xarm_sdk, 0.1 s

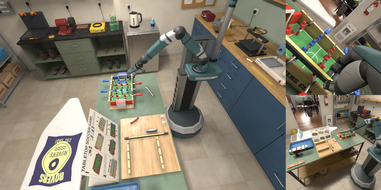R 28 -643 127, -5 -8 -100, -1 -100 8, 9, tips 15 34 125, 21 58 125, 5 58 126. Base. Camera 1112 -586 1053, -68 3 -74, 9 100 -4
arm.set_servo_cartesian([28.1, -643.3, 127.3, 175.4, 2.8, -0.8])
arm.set_gripper_position(78)
arm.move_thumb(15.0, 33.9, 124.7)
arm.move_index(21.5, 57.6, 125.3)
arm.move_middle(4.6, 57.9, 125.6)
base.move(0.0, 0.0, 0.0)

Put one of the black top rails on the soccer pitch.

arm.set_servo_cartesian([40.8, -643.4, 113.7, 175.3, 2.1, -0.9])
arm.set_gripper_position(0)
arm.move_thumb(16.6, 51.1, 118.9)
arm.move_index(20.7, 48.0, 122.1)
arm.move_middle(4.4, 51.4, 122.8)
base.move(-0.2, 0.0, 0.0)
